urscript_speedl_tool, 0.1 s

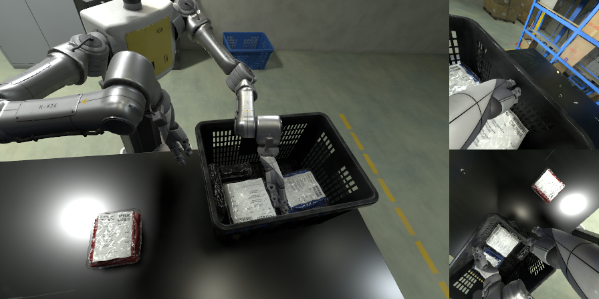R 5 454 372, 88 40 26, -38 92 -10, 40, tips 30 104 101, 29 155 105, 5 165 110, -19 156 105. L 177 652 293, -54 56 -62, -84 -37 39, 39, tips 30 -104 101, 22 -154 106, 4 -166 110, -19 -157 105. Camera 923, 9 80 59, 99 -12 0

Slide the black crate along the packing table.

speedl(in_tool([-0.016, 0.039, -0.103, 0.00, 0.00, 0.00]), a=5) # right
rq_move(158) # right
set_thumb([0.000, 0.000, 0.000]) # right
set_index([0.000, 0.000, 0.000]) # right
set_middle([0.000, 0.000, 0.000]) # right
set_ring([0.000, 0.000, 0.000]) # right
speedl(in_tool([0.064, -0.058, 0.045, 0.00, 0.00, 0.00]), a=5) # left
rq_move(160) # left
set_thumb([0.000, 0.000, 0.000]) # left
set_index([0.018, -0.006, -0.012]) # left
set_middle([0.000, 0.000, 0.000]) # left
set_ring([0.000, 0.000, 0.000]) # left
